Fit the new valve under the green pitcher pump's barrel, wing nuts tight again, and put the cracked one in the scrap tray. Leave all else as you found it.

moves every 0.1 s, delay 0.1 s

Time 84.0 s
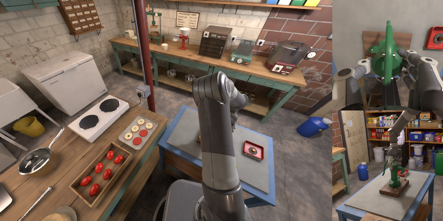C547 R606682377504600504587499450069t500451676i530533678m500544678r470532678e538557326

R500502498t500527496i500491499m500484498r500490498
Rt500507503i500515505m500499503r500509503
Rt500484507i500549503m500523505r500547503
R500502499t500461502i500579486m500535502r500576490
Rt500458498i500567481m500539497r500573481
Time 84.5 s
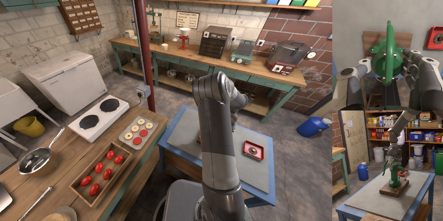C547 R606682377504600505587499450086t500446680i530562684m500556683r470557683e538557326

Rt500469495i500537483m500524496r500544481
Rt500486496i500516489m500514496r500516490
Rt500493497i500513490r500513490
Rt500495498i500510493
R500497499t500505498i500507494m500493499
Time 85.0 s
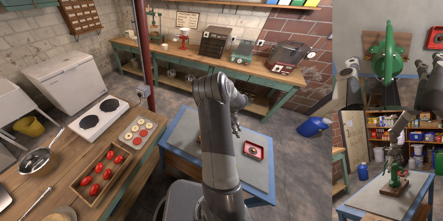C547 R606683377504600504587499450152t500410677i530620660m500589679r470619661e538557326

R500492499t500510499m500489499
R500483500t500511500i500501499m500489500
R499474500t500510500m500489500
R495470500501503499500t500508500m500488500
R491471500503508498500t500507500m500488500
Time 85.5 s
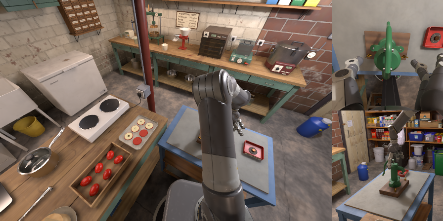C547 R605672377505600505586499448126t500423677i530625657m500572678r470624657e535552321

R486476500505513496500t500506499m500489500
R481484501506518494500t500506499m500488500
R475492501506522493500t500507499m500488500e452503488
R472497501506525491500t500508500m500488500
R471502502506526489500t500509500m500488500
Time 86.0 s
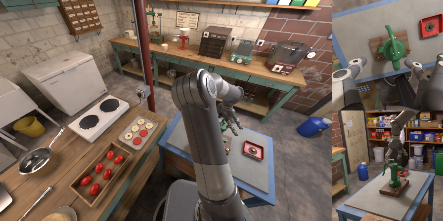C547 R594665377519597512561497421099t500432676i530625657m500555678r470624657e513551314

R472508502505526488500t500510500m500488500
R473516502504524489500t500510500m500488500
R475526503503522489500t500510500m500488500
R478536502501521490500t500510500m500488500
R480543502500518492500t500509500m500488500
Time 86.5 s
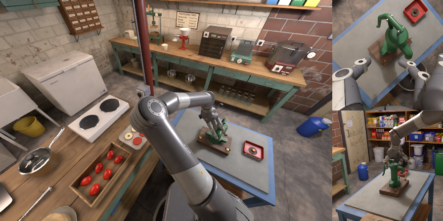C547 R581675378543590504519495402069t500445676i530625657m500537678r470624657e482579314

R483548502500516493500t500511500m500490500
R485551502500514493500t500512500m500495500
R486551501499512494500t500512500m500496500
R487547501499511495500t500512500
R490539501500510496500t500512500
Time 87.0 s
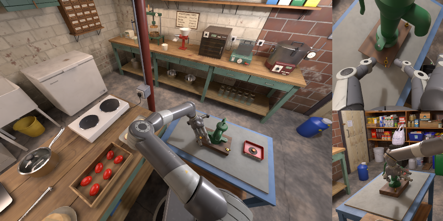C547 R572702379554584489491493401044t500460676i530625657m500527678r470624657e474612316

R493530500500507497500t500501500m500498500
R496519500500504499500t500507498i500497503m500488496r500498502
R498509501500501500500t500504500i500501500m500501500r500501499
R500503501t500505500m500503501
R500501500t500504501i500501499m500506502r500501499
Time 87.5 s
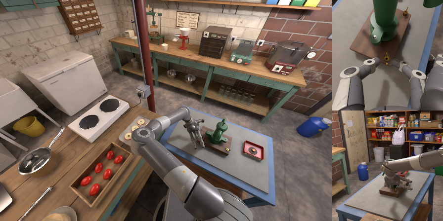C547 R570712379556582485484493402032t500469676i530625657m500524678r470624657e474622317

Rt500505499i500499501m500493498r500498502
Rt500502500i500501499m500501500r500501500
hold
Ri500501499
Ri500501499
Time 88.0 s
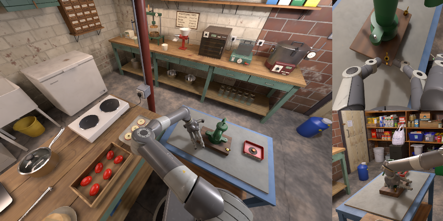C547 R570712379555582485484493402031t500472676i530624658m500525678r470624657e474621317

hold
Ri500502498
hold
R501500501
hold
R500500500i500503497
hold
R500501499t500504500i500502498m500496500
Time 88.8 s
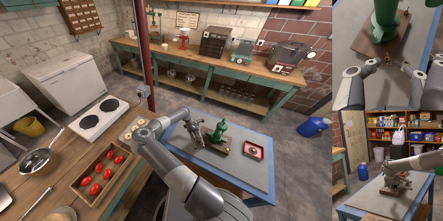C547 R570712379555582485484493402032t500471676i530622659m500526678r470624657e474621317

R500505499t500505500m500495500
R500509499500499500500t500505500m500495500
R500513499500497500500t500505500m500495500
R500515498499497499500t500505500m500495500
R500513498500498499500t500505500m500495500
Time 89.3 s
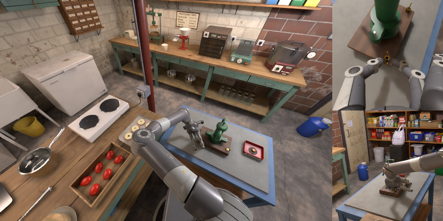C547 R570718379556582486487493401019t500478676i530622660m500520678r470624657e474625316

R499510499500498500500t500505500m500495500
R500506499t500505500m500495500
Rt500505500m500495500
Rt500505500m500495500
Rt500505500m500495500
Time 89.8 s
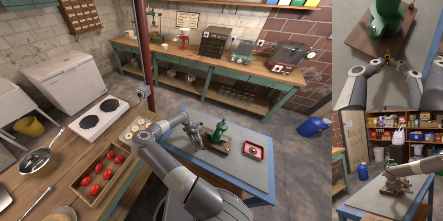C547 R570720379557581488489493401006t500484676i530622660m500513678r470624657e474626316

Rt500505500m500495500
Rt500502500m500495500
Rt500509496i500501499m500485493r500499501
R500500500t500519490i500498502m500470482r500495504
R500497500t500523487i500494505m500466478r500491507
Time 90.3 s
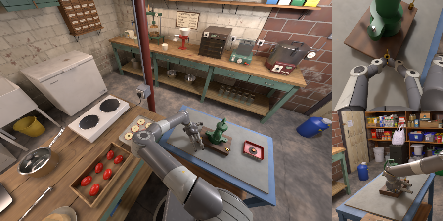C547 R570720379557582487488493401000t500487676i530620661m500508678r470623659e474626316

R501492500t500518491i500491507m500474485r500492507
R502482501t500511495i500490507m500482491r500492506
R504474502i500492506r500492506
R506469504500501500500i500494504r500492505
R510469506500504500500i500494504r500492505
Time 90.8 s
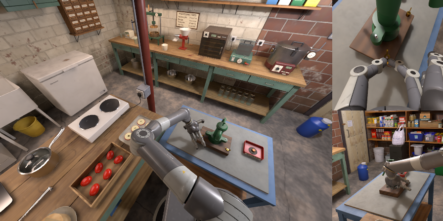C547 R571710380556582487488493401000t500488675i530609669m500509678r470610669e474619316

R515476509500510500500i500498501r500492505
R521484513500515500500i500498501r500492504
R525492516500518500500i500498501r500494503
R526496516500518500500t500514494i500497502m500478488r500496502
R520499512500514500500t500516492i500497502m500474485r500495502
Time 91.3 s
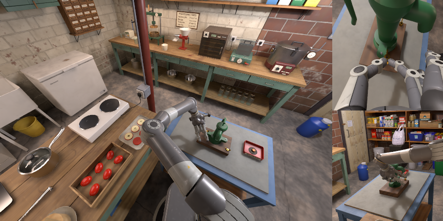C547 R583701386551582472461493408000t500488675i530605672m500509678r470600674e489619330

R512502508500509500500t500519490m500470482
R505503504500504500500t500518491i500499500m500472484
R502503501t500512494i500499500m500479489r500495502
Rt500510495i500499500m500482491r500497501
Ri500497501r500498501
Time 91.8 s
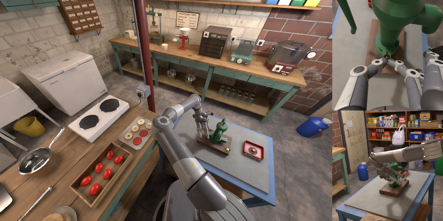C547 R586703388548582468454493412000t500487675i530602673m500509678r470593677e496621334

Ri500496502r500501500
hold
R500500500i500496502
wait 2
R500502500500502500500
R500503500500503500500
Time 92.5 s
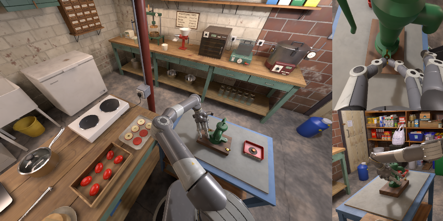C547 R586703388548582468453493412000t500487675i530596676m500508678r470594677e496621334

R500505500500503500500
R500507500500502500500
R500507500
R500506500500501500500
R500505500
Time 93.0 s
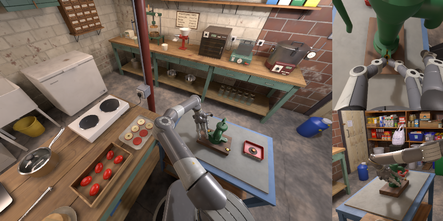C547 R586706388547581466450493414000t500487675i530596676m500508678r470594677e498623335

R500504500
hold
Rt500514494i500499500m500479489
Rt500517492m500475486
Rt500519491m500471483
Rt500516493m500476487
Rt500505498m500492496
Rt500499500m500501500
Rt500497500m500502500
Rt500496500m500503500
Rt500496500m500504500
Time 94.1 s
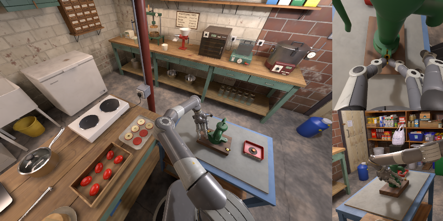C547 R586707388547582466449493414002t500485675i530595676m500511678r470594677e498624335

Rt500486500i500514493m500514500r500515492
Rt500479500i500520489m500521500r500520488
Rt500474501i500523485m500527501r500521487
Rt500477500m500524500r500516489
Rt500485500i500511491r500511492
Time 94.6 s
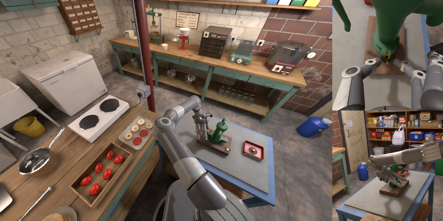C547 R586707388547582466449493414048t500463676i530615665m500534678r470614665e498624335

Ri500507494r500508494
Rt500497500
Rm500501500
R501500501i500501499r500501499
R503501506498499501500
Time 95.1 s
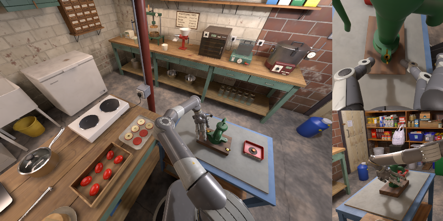C547 R586707388547582466449493414070t500453676i530624657m500546678r470624658e498624335

R506502512495497503500
R507502515494497504500
R506502516495498503500
R504502520497498502500
R504501525
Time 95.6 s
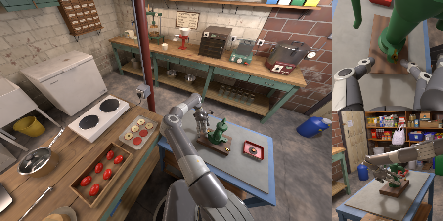C547 R589708395544580461454483413070t500453676i530624657m500546678r470624657e512626341

R509500523
R514500517m500497500
R517500508m500496500
R520500500m500495500
R519500492
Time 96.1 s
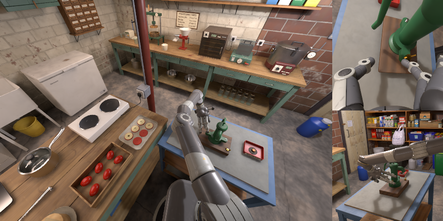C547 R595708404544580460454482413071t500453676i530624657m500547678r470624657e525628345

R516500485
R509500480
R503500478m500501500
R496500479m500503500
R489501482m500505500
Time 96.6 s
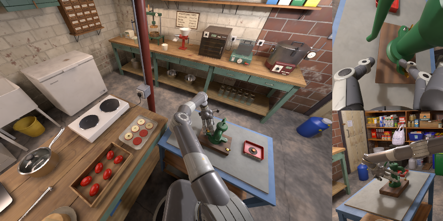C547 R600708395544581461454483413065t500453676i530624657m500541678r470624657e516624343

R483501489m500506501
R479501498m500506501
R480501507
R483501514m500503500
R489500519
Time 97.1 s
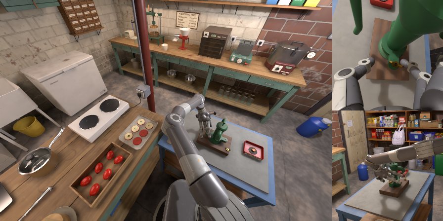C547 R591709393544581461454483413072t500453676i530624657m500548679r470624657e510624341

R495500522
R503500522m500497499
R511500518m500495499
R517500511m500494499
R520500504m500494500
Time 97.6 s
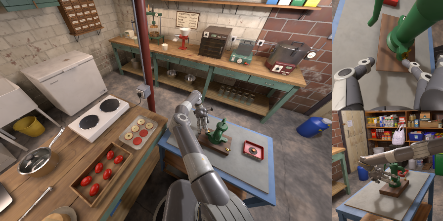C547 R592709404544580460454482413074t500453676i530624657m500550678r470624657e523627344

R520500496m500493500
R518500488
R512500481m500498500e483497496
R506499478m500501500e477497494
R499500478
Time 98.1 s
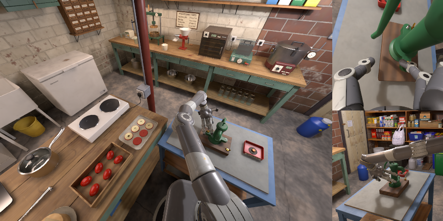C547 R600709398544581461454483413066t500453676i530624657m500541678r470624657e520626343

R492501480m500504501
R485501486m500506501
R481501494m500506501
R479501504m500505500
R481500511m500504500
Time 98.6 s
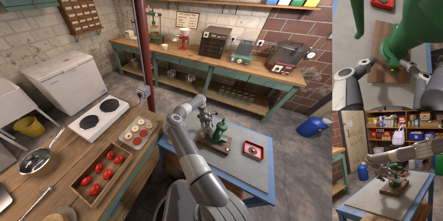C547 R594709391544581461454483413070t500453676i530624657m500545678r470624657e510625341

R486500517
R492500521
R500500522m500498499
R508500520m500496499
R514500514m500494499
